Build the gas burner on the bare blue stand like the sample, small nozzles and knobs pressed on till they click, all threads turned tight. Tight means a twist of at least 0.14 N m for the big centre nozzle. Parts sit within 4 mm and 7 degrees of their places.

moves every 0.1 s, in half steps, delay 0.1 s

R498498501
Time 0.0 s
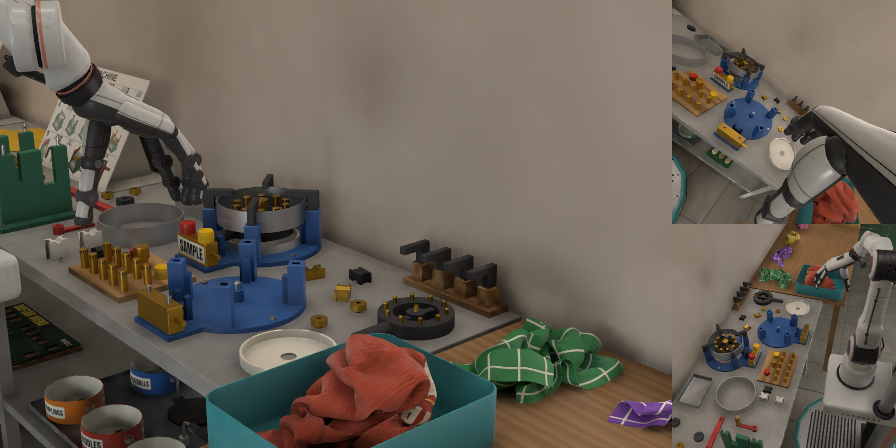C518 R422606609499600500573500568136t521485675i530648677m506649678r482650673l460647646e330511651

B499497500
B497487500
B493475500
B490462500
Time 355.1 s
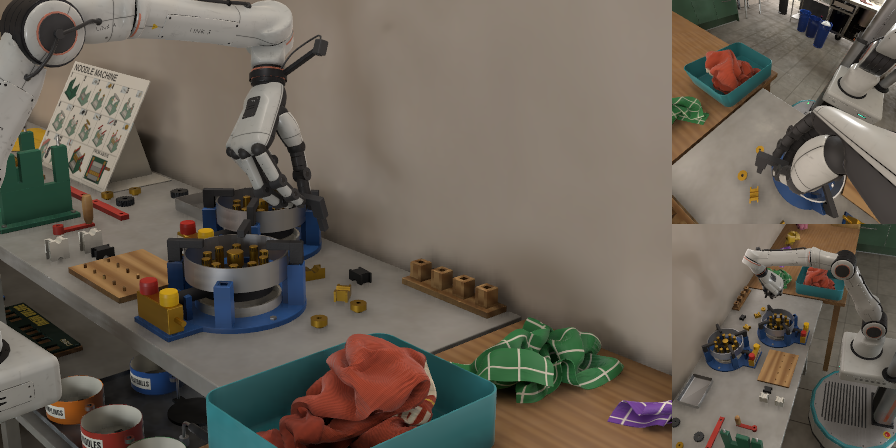C518 R478622673543590501440529426008t521552676i534581678m509581678r486560579l469560572e388545634

R462498485495538506500
R464500484494538509500
R464500484495536511500
R467500484495534511500
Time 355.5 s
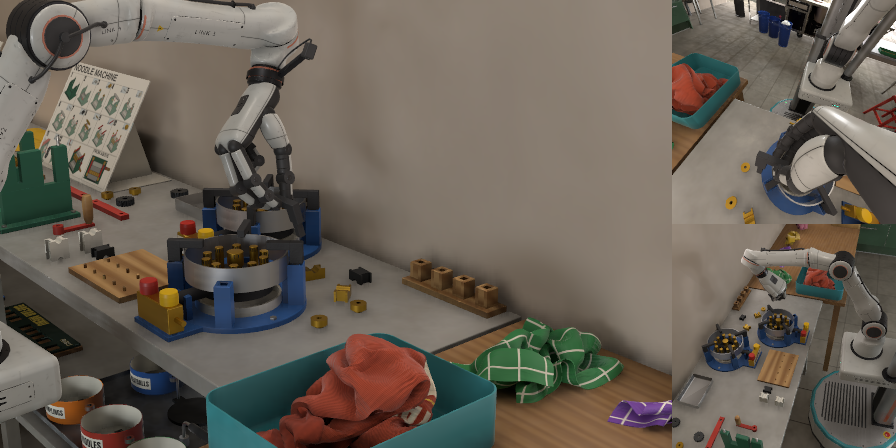C518 R469622669535592485419523446008t521552676i534581678m509581678r486560579l469560572e391547635

R470498485494534512500
R472498485495534513500t504529489i496484494m499486494r500501500
R472500485496534515500
R471502486498532514500
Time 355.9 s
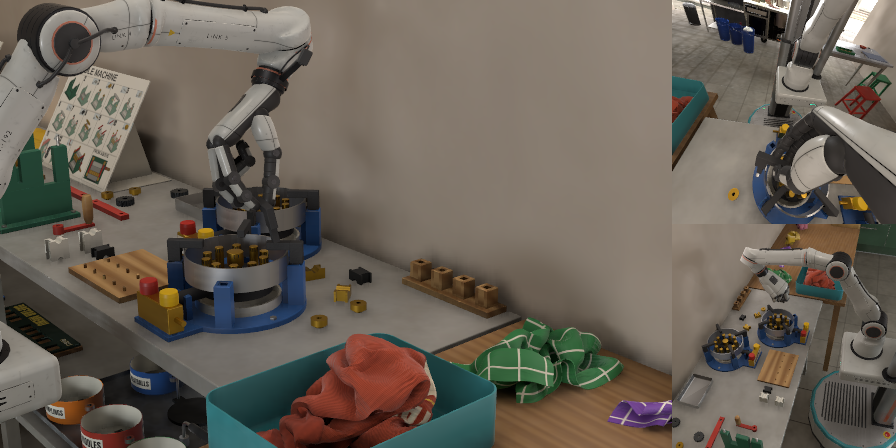C518 R462622665522594475406513468008t521552676i533581678m509581678r486560579l469560572e395550635

R472502485498532514500
R470504485498532514500
R471510484499534516500
R471516484499532516500
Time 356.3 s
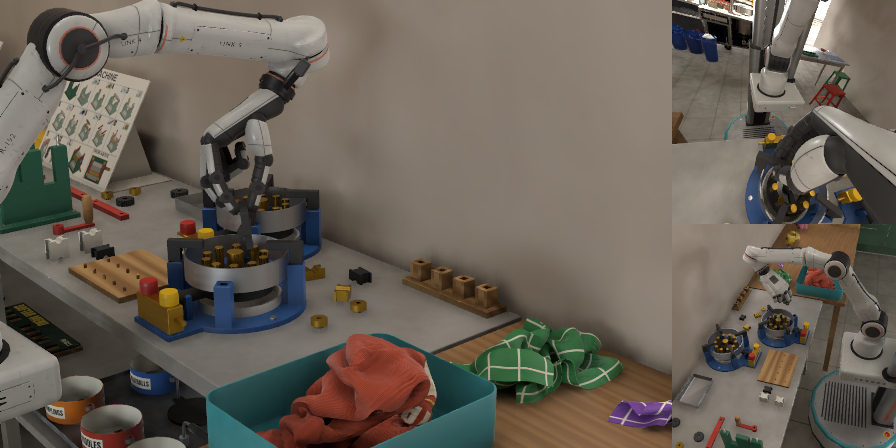C518 R456623662508595470401504489008t521552676i533581678m509581678r486561580l469560572e397551634

R476520483500530514500
R482524488501522512500
R490524492502512506500
R495518496
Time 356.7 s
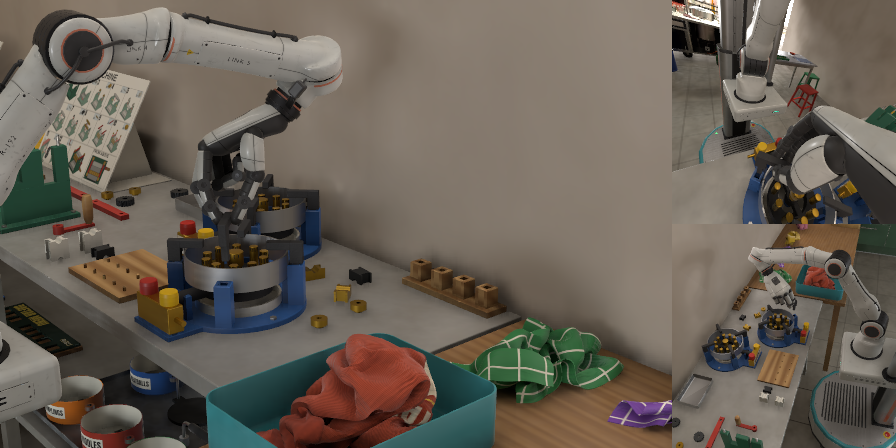C518 R450628660490595470401494511008t521552676i533581678m509581678r486561580l469560572e400551630

R496508498500500500500
hold
hold
hold
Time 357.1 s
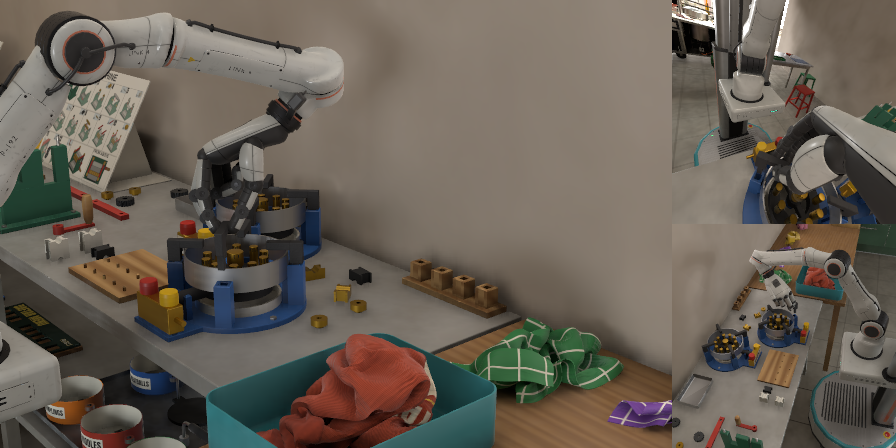C518 R449630659490595470401493512008t521552676i533581678m509581678r486561580l469560572e400551630

R498512501496498498500
R496528505492496496500
R496536505
R497534500
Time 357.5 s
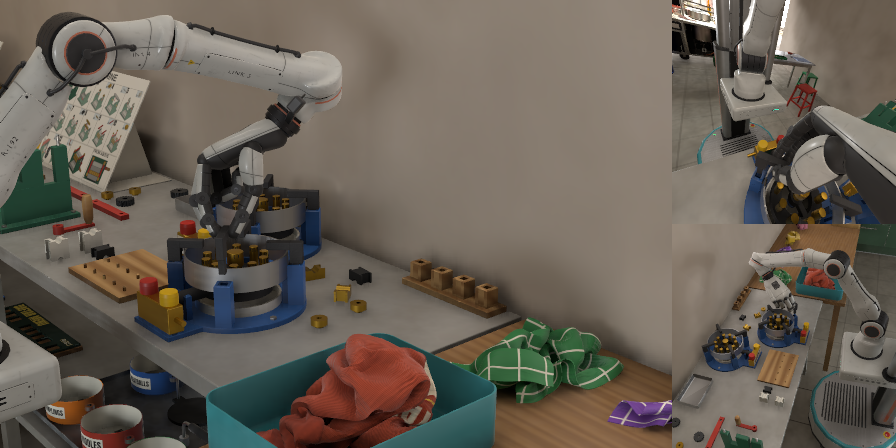C518 R449634660492594466401495510008t521552676i533581678m509581678r486561580l469560572e401553632

R498532497
R499528498
R500526500
R499524498
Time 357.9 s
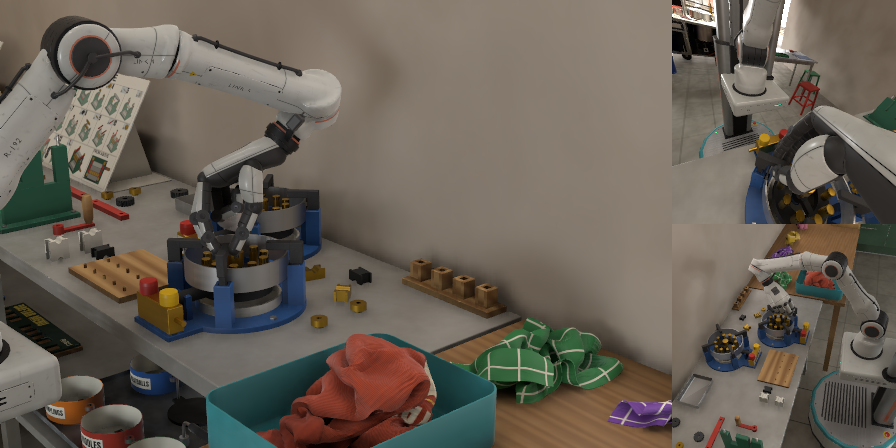C518 R449642660492594466401495510008t521552676i533581678m509581678r486561580l469560572e402554633

R499514498
hold
hold
hold
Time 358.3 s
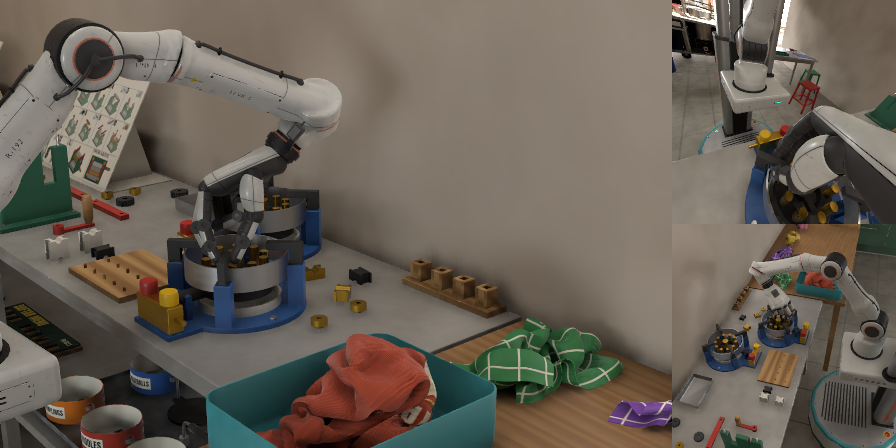C518 R449644660492594467401495510008t521552676i533581678m509581678r486561580l469560572e403554633

Rt501515495i499492497m499493497
Rt499500500i500499500m500499500
Rt500499500i500501500m500501500
Rt500499500i500502500m500502500
Rt500499500i500502500m500502500
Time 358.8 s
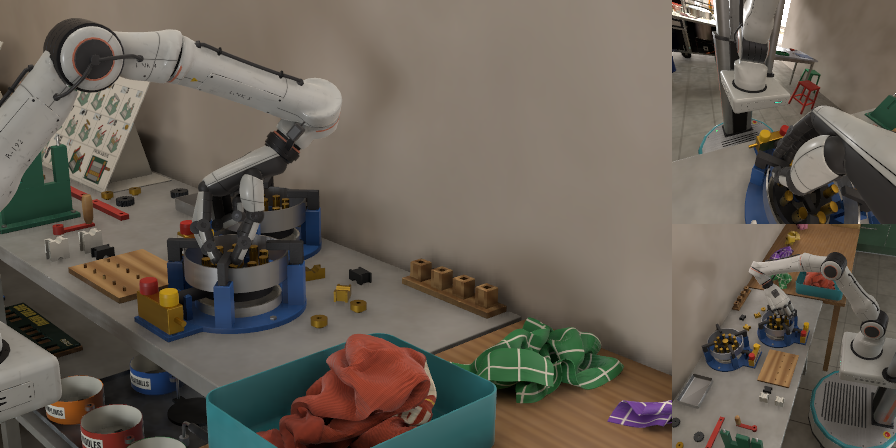C518 R449644660492594467401495510012t521549677i533582678m509583678r486561580l469560572e403554633

Rt500498500i500503500m500503500
Rt501493500i500507500m500507500r500500504l501498504
Rt501494500r500499506l500498504
Rr500495507l501497508
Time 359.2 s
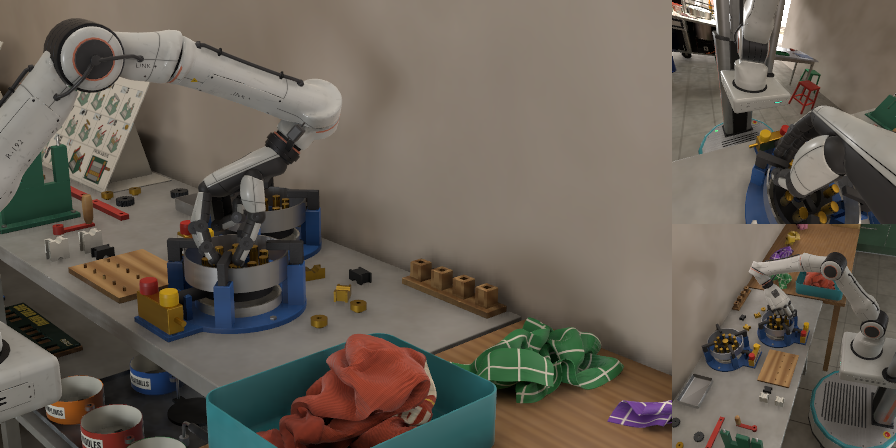C518 R449644660492594467401495510024t521543677i533589678m509589678r486560583l469558575e403554633

Rr500498507l500499505
R499486498r500499507l500500504
R498466497l501500502
R495442489502498499500t500496500i500505500m500505500r500500503l501500502
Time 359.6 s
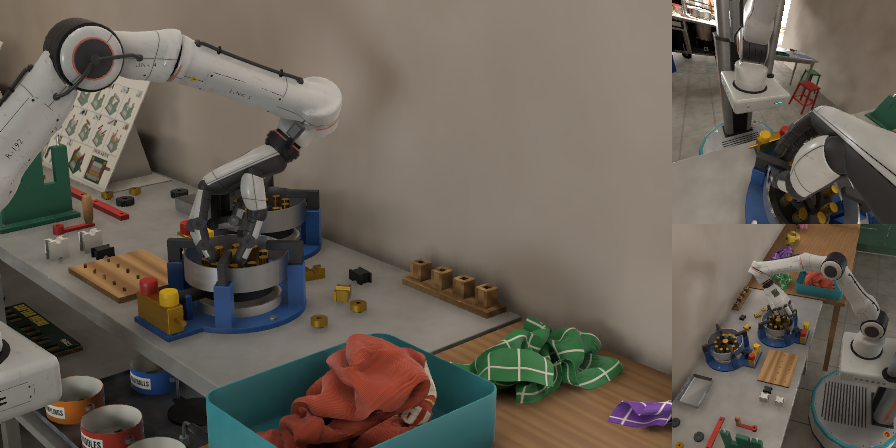C518 R449641660492594467401495510026t522542677i533590678m509590678r486557592l469557581e402554633

R488424472506492498500t500490500i500511500m500511500l501500502
R482420454512488496500t500485500i500515500m500515500r500500501l500500502
R480426441517484496500t500488500i500512500m500512500l500499502
R478432435517484496500i500506500
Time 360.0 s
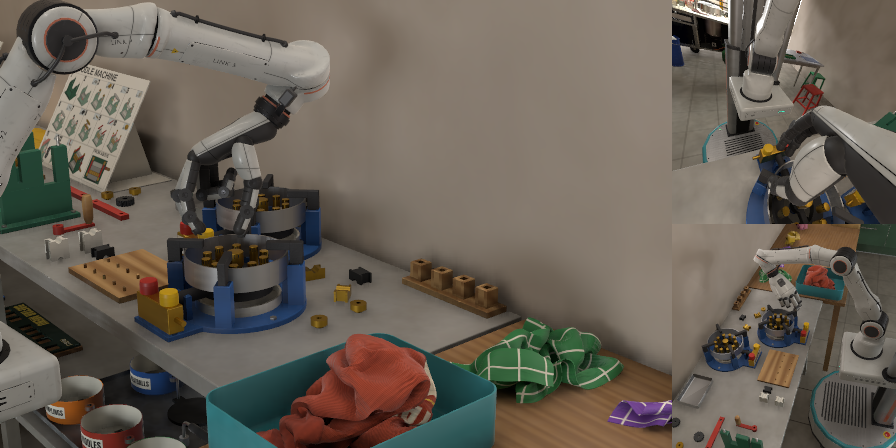C518 R446625652498597475400498501056t521528677i533605678m509605678r486557594l469556584e392544625

R478436437516484498500l501499501
R482448449512486499500
R487466465507492500500
R493482480503496500500
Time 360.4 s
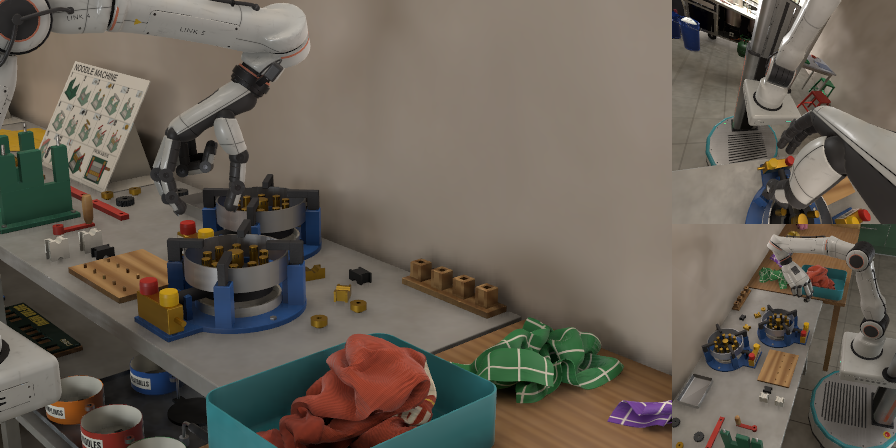C518 R443614642502599486400501491060t521526677i534607678m509607678r486557594l470555585e381537617

R496492491
hold
R498498497
hold
